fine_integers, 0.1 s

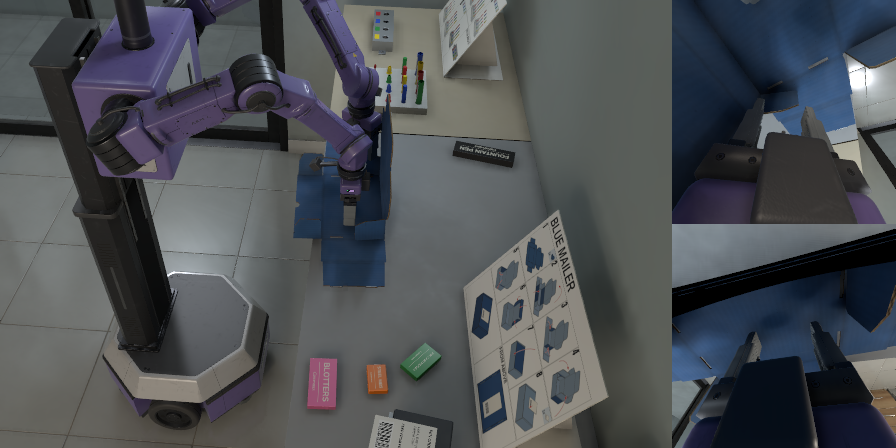R 517 -29 23, 0 0 -100, 4 -100 0, 73. L 539 143 78, 7 0 -100, -82 58 -6, 55. Base. Camera 552 -1223 1175, -4 70 -71, 100 7 2
51660,-2892,2260,-31409,-584,-19,7265,53926,14301,7823,-14174,27330,-525,5467,0,0,0

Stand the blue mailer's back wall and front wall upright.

49973,-7417,3738,-31370,-1175,-1026,5928,53776,14425,7278,-14249,27456,-326,5440,-6,0,-4
